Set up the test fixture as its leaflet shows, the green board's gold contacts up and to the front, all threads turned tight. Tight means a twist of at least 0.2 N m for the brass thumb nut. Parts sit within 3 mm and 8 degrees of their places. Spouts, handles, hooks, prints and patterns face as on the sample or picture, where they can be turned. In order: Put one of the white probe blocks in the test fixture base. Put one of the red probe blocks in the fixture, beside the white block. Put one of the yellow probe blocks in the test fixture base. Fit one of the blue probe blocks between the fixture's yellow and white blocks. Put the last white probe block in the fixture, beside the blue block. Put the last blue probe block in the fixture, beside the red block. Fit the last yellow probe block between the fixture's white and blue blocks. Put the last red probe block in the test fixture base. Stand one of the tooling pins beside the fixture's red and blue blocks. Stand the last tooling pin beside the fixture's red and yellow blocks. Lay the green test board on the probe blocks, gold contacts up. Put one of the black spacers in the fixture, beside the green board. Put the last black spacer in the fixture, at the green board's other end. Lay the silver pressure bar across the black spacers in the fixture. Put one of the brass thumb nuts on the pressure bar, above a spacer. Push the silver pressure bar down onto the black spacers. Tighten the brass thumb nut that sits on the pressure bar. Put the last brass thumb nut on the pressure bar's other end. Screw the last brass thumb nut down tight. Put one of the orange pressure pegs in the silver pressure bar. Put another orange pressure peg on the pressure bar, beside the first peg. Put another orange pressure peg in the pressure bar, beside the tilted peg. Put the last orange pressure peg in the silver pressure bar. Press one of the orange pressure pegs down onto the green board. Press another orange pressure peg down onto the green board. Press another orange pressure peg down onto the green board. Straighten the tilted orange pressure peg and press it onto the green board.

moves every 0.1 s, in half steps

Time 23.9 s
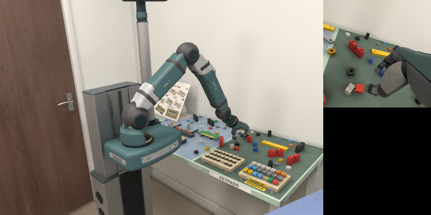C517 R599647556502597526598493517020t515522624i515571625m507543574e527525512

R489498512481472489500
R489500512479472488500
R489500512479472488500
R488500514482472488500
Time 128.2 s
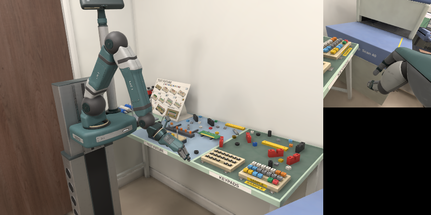C517 R519634489546587519549492413008t515530624i516563626m507544574e452510516

R470510408509534489500
R463518408509534489500
R458524412509534489500
R456528418508532488500
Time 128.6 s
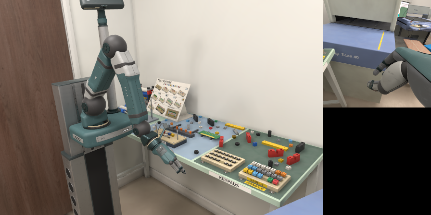C517 R514637470557581512526497403008t515530624i516563626m507544574e452514506

R461526433506526492500
R469520453504518493500
R480512472501512496500
hold
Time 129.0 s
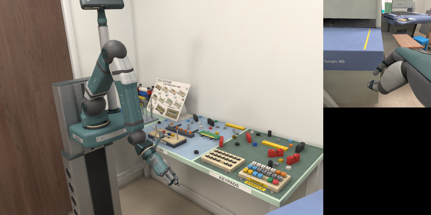C517 R507641458563577506509500400008t515530624i516563626m507544574e453518498

R496502495
hold
hold
hold
B498500500
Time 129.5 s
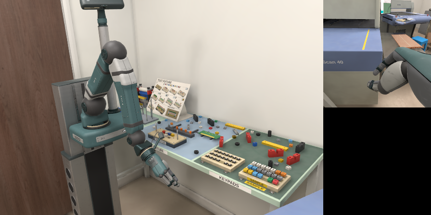C517 R506642456564577505508500400008t515530624i516563626m507544574e453518498

B497500500
B498500501
B499500505
B500500512
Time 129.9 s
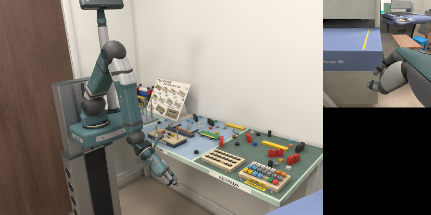C517 R506642457564577505508499400008t515530624i516563626m507544574e452518499

B500500519
B500500527
R502500501 B500500533
B500500540
